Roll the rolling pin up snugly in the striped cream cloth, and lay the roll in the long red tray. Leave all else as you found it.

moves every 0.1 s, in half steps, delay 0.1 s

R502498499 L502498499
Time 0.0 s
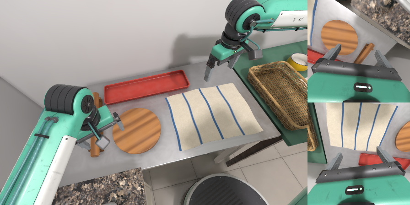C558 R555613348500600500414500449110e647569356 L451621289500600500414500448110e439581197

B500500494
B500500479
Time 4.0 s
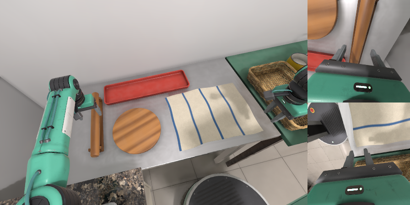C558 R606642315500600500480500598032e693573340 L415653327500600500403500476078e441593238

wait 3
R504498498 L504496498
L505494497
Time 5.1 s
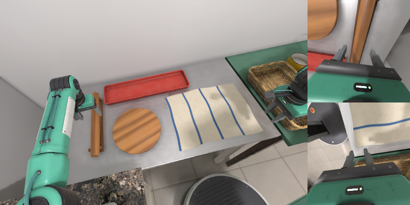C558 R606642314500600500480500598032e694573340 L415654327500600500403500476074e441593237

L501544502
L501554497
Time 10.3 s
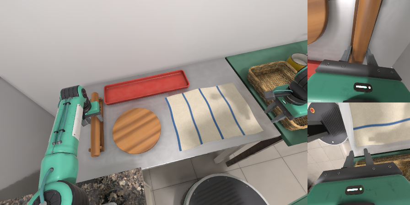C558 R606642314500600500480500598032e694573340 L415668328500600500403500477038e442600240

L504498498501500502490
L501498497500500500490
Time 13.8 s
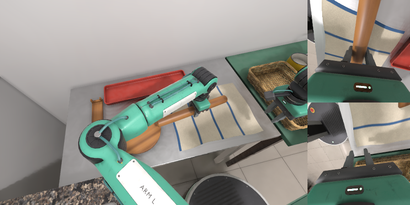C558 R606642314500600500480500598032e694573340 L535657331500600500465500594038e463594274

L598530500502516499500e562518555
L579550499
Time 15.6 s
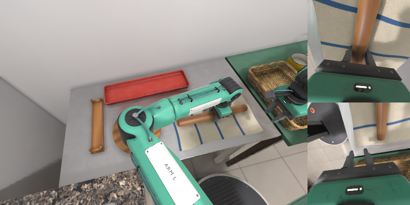C558 R606642314500600500480500598032e694573340 L562672332500600500478500598038e481603289

hold
L499500498500498500500
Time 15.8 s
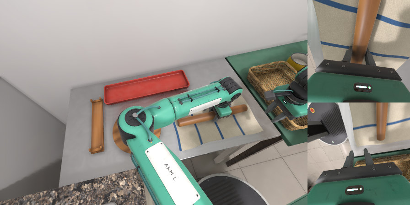C558 R606642314500600500480500598032e694573340 L562672332500600500478500598048e481603289

L501498497500500500500
L498492496
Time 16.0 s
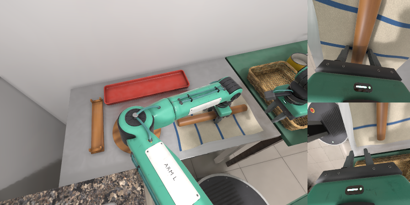C558 R606642314500600500480500598032e694573340 L562672332500600500477500597060e481603289

L491474496
L481458494
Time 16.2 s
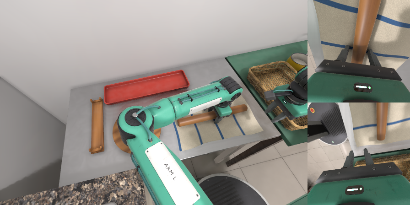C558 R606642314500600500480500598032e694573340 L562672332500600500478500598060e481603289

L471444488
R499502498 L459442479500502500493
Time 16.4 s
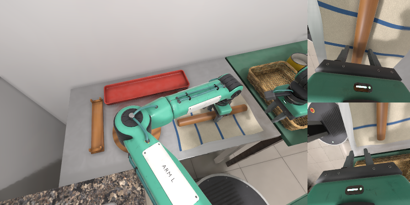C558 R606642314500600500480500598032e694573340 L559666331500600500478500598060e479601288

R499518498 L449460459
R497538499 L437482443500500500488e438486447
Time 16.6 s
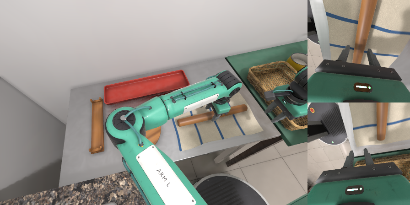C558 R606643315500600500480500598032e694573340 L555660329500600500479500598053e475598285

R496550497 L431498430e432492437
R499554498 L428504425500500500493
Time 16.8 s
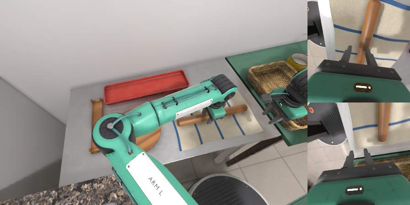C558 R606648315500600500479500598032e693576341 L548659322500600500479500598044e468596279

R499556498 L429510422
R500556500 L432516425500502500495
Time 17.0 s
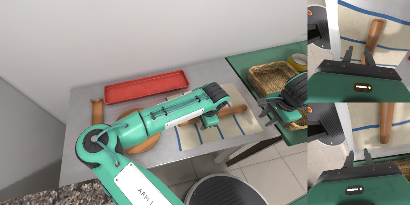C558 R606654315500600500480500598032e692579342 L540660314500600501479499598037e461596271

R498556501e492528511 L442526429
R498556501e487528509 L453532439498500501500
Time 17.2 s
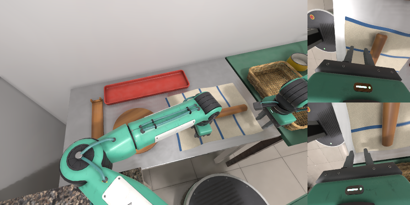C558 R606660315500600500480500598032e691583343 L533662306500600501479499598032e454597263

R500550500e489526508 L472538456
R500542500501500502500e491524505 L491538475
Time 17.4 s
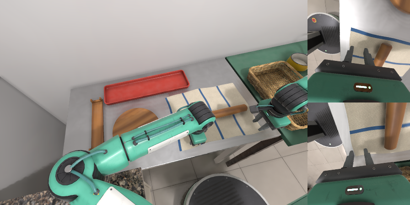C558 R606666315501600500480500598032e690585344 L528666300500600500479499598032e449598256

R500524500 L501526488
hold
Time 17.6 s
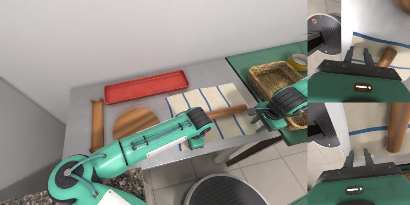C558 R606670315500600500480500598032e689588344 L528670298500600500479500598032e448600253

L501498497
hold
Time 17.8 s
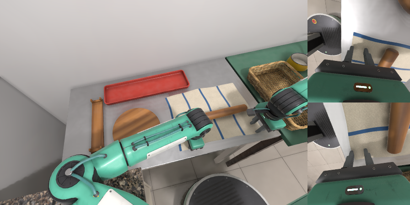C558 R605671315500600500480500598032e689589345 L528671298500600500479500598032e448601253

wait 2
L500500500
hold
L499500498
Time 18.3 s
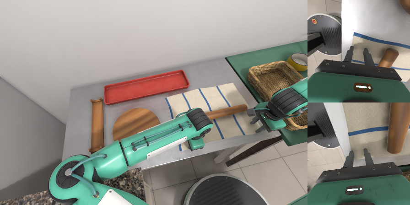C558 R605671315500600500479500598032e689588345 L528671298500600500479500598032e448601253

hold
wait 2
R501502497 L501500497
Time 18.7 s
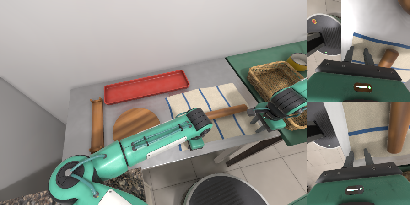C558 R605670315500600500479500598032e689588345 L528671298500600500479500598032e448601253

R500508496 L502506492499500498500
R500512496 L501510490
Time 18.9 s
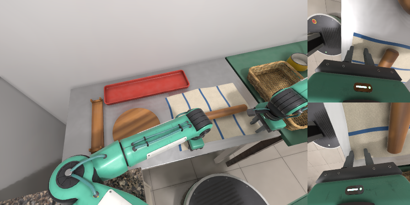C558 R605671315500600500480500598032e689589345 L528671298500600500479500598032e448601253

R501514497 L501514493
R501512497 L501514497
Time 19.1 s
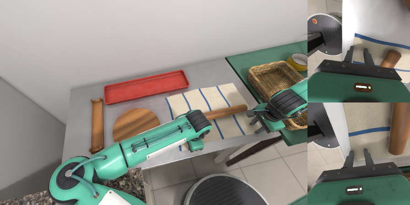C558 R605673315500600500479500598032e688590345 L528672297500600500479500598032e448602253

R501508497 L501510497
R502508499 L501512497
